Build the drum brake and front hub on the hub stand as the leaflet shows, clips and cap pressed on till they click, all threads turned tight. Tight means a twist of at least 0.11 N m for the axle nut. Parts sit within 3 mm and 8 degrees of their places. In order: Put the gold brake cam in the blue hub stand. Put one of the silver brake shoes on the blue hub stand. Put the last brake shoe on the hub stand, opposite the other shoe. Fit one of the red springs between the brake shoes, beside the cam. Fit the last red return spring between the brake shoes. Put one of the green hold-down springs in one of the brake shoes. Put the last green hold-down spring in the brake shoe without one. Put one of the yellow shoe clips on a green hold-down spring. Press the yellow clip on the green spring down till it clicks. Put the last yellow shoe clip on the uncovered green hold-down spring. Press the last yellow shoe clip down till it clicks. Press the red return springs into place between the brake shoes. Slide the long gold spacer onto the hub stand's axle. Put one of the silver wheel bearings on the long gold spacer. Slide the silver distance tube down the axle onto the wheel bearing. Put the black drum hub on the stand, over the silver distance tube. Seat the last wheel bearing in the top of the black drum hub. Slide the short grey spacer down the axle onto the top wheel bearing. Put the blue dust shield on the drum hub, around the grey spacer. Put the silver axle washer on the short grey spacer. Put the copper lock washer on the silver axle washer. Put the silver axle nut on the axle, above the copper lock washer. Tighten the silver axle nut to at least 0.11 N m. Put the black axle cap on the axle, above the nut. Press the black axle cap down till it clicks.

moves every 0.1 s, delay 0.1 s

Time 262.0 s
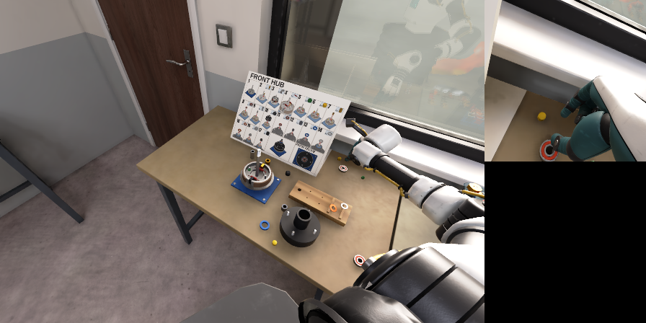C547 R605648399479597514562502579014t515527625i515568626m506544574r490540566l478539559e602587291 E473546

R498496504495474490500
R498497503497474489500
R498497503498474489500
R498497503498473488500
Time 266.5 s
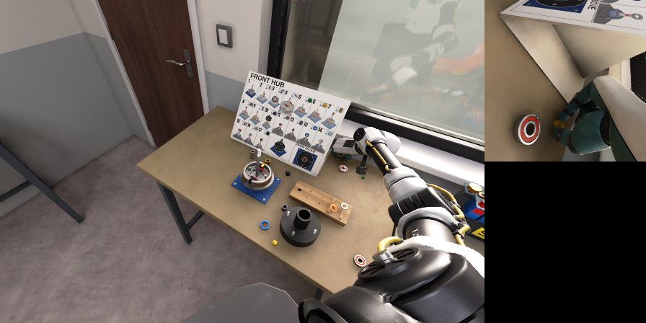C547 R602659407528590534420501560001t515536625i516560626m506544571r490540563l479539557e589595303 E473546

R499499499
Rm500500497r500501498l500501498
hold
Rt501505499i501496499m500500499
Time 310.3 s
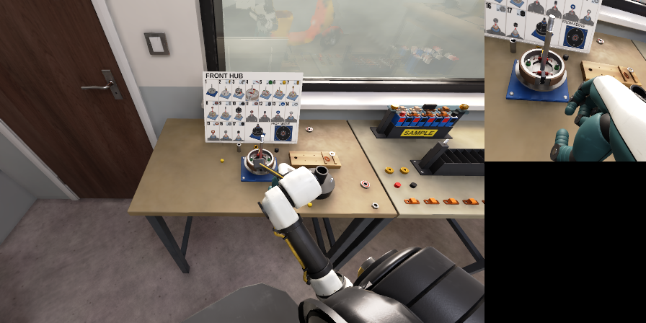C547 R523637354469594516540497592011t518528606i518565608m506543574r490540566l478539559e559632260 E473546

hold
R508500498500508500500
R517502496500517500500
R524507494501523499500
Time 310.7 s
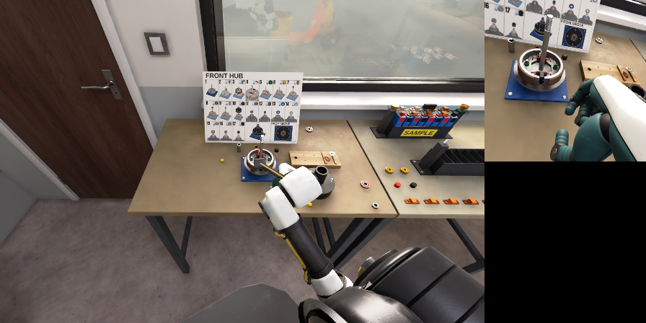C547 R525637354470594517543498590011t518528606i518565608m506543574r490540566l478539559e560632260 E473546

R527511494501525499500
R529515493500527499500
R529518494500528499500
R529520494500527499500
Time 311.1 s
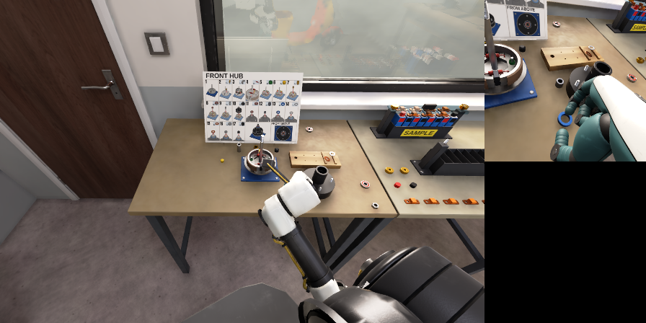C547 R537642352478594527572497569011t518528606i518565608m506543574r490540566l478539559e559632255 E473546

R529521495500527499500
R529521495500527499500
R528520495500527499500
R524516496500523498500
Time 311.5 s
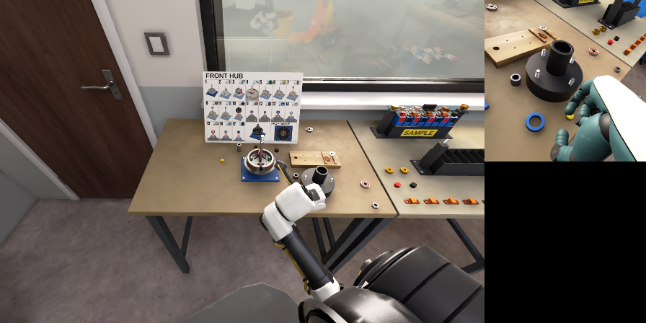C547 R550651350491594534593496536011t518528606i518565608m506543574r490540566l478539559e561632254 E473546

R518512497500518499500
R510506498500511499500
hold
hold
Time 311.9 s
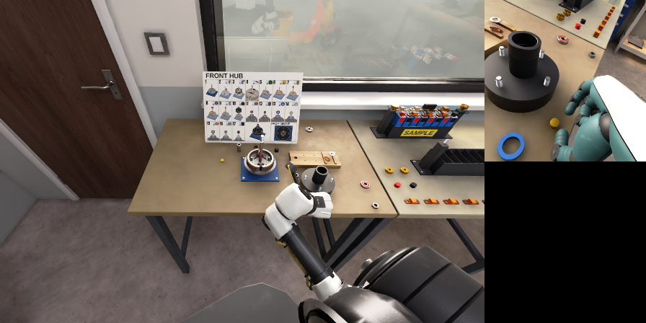C547 R559657349501594535599495510011t518528606i518565608m506543574r490540566l478539559e562631256 E473546

hold
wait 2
R498500501
hold
hold
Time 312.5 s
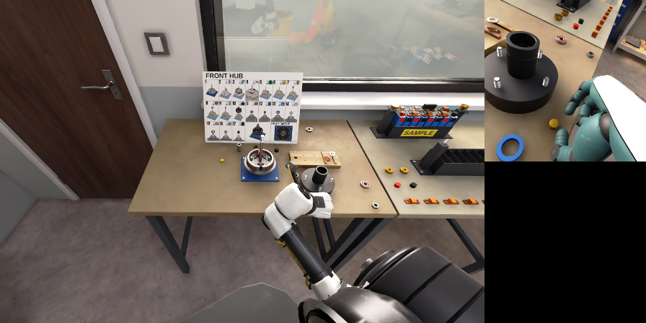C547 R559657349502594535599495510011t518528606i518565608m506543574r490540566l478539559e562631257 E473546

hold
R500502505
R501506511
R501508510
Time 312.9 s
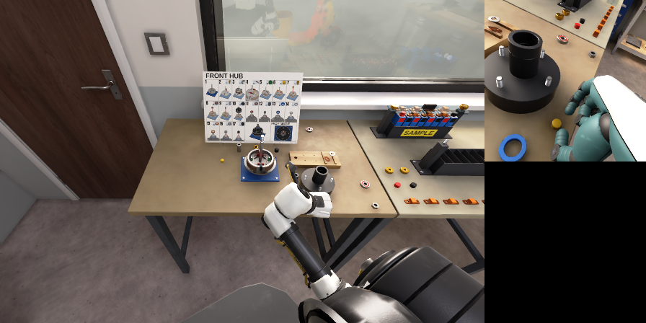C547 R559658350502594535599495510011t518528606i518565608m506543574r490540566l478539559e561632258 E473546

R500508505
R500508501
R499507500
R499504499
